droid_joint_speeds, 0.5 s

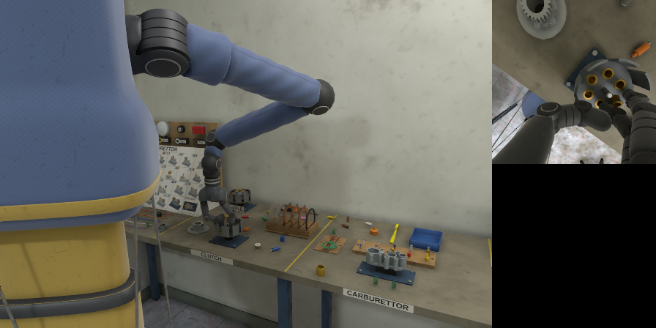R joints 62 59 -98 120 -68 -27 -124, 494 -321 69, -1 2 -100, 1 -100 -2, 23, tips 0 32 124, 15 95 176, -15 58 178. Torso joints 928. Base. Camera -858 -369 632, 97 -7 -22, -8 -100 -4

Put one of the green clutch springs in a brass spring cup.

[0.10, 0.04, 0.06, 0.13, -0.16, 0.08, 0.13, 0.85, 0.000, 0.000, 0.000, 0.000, 0.000, 0.000, 0.000, 0.000, 0.000, 0.000, 0.000, 0.000, 0.000]
